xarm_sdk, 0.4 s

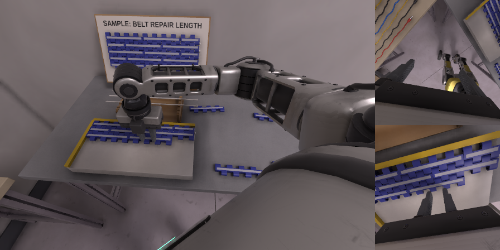R 410 -80 75, -1 1 -100, -58 -81 0, 26. L 270 300 371, 0 0 -100, 0 -100 0, 110. Base. Head -32 51. Camera 105 -40 483, 54 -33 -78, -53 -85 0
right.set_servo_cartesian([410.2, -80.2, 74.9, 179.9, 0.6, -35.7])
right.set_gripper_position(201)
left.set_servo_cartesian([270.0, 300.1, 370.5, 180.0, 0.0, 0.0])
left.set_gripper_position(850)
base.move(0.0, 0.0, 0.0)
head.move(-31.7, 50.9)

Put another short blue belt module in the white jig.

right.set_servo_cartesian([387.7, -168.5, 85.7, 180.0, 0.5, -36.5])
left.set_servo_cartesian([269.9, 299.8, 370.7, 180.0, 0.0, 0.0])
base.move(-0.1, 0.0, 0.0)
head.move(-31.6, 50.9)
